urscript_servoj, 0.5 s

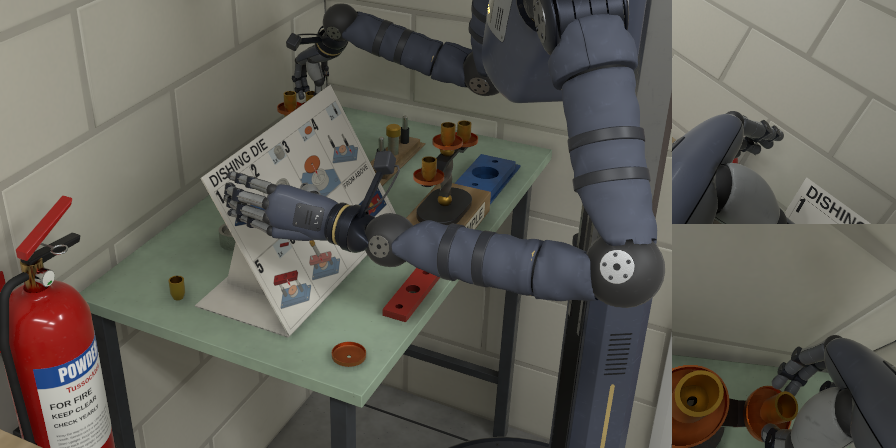R joints -5 19 30 101 -2 -75 36, 394 -560 141, 0 0 -100, 48 -88 0, 33, tips 14 22 124, 24 71 125, 7 71 125, -10 40 66, -21 39 59. L joints -9 42 -23 113 19 7 82, 477 133 303, 36 -91 -18, -90 -29 -32, 96, tips 15 12 123, 21 -106 124, 4 -106 125, -13 -107 122, -28 -104 102. Torso joints 943. Base. Camera 447 1398 989, -4 -86 -51, -100 6 -2
servoj([-0.0943, 0.3269, 0.5318, 1.7622, -0.0362, -1.3061, 0.6309]) # right
rq_move(167) # right
set_thumb([0.014, 0.022, 0.124]) # right
set_index([0.024, 0.071, 0.125]) # right
set_middle([0.007, 0.071, 0.125]) # right
set_ring([-0.010, 0.040, 0.066]) # right
set_little([-0.021, 0.039, 0.059]) # right
servoj([-0.1605, 0.7250, -0.3953, 1.9785, 0.3355, 0.1215, 1.4381]) # left
rq_move(0) # left
set_thumb([0.015, 0.012, 0.123]) # left
set_index([0.021, -0.106, 0.124]) # left
set_middle([0.004, -0.106, 0.125]) # left
set_ring([-0.013, -0.107, 0.122]) # left
set_little([-0.028, -0.104, 0.102]) # left
set_torso([0.943])
set_base([0.000, 0.000, 0.0000])

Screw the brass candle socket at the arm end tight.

servoj([-0.3376, 0.6546, 0.5153, 1.6443, 0.8306, -0.9841, -0.1747]) # right
rq_move(181) # right
set_thumb([0.016, 0.030, 0.123]) # right
set_index([0.023, 0.068, 0.125]) # right
set_middle([0.006, 0.068, 0.125]) # right
servoj([-0.1589, 0.7256, -0.3962, 1.9766, 0.3360, 0.1222, 1.4389]) # left
set_base([0.000, 0.000, -0.0002])
